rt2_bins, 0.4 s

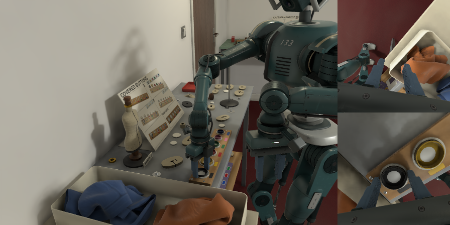R 447 120 36, 0 0 -100, -80 -60 0, 55. L 340 418 213, -1 0 -100, 100 -6 -1, 38. Base. Camera 636 970 661, -9 -91 -40, -99 13 -8

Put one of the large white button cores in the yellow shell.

0 127 124 136 128 128 126 122 128 128 128 128 128 128 168 128 128 128
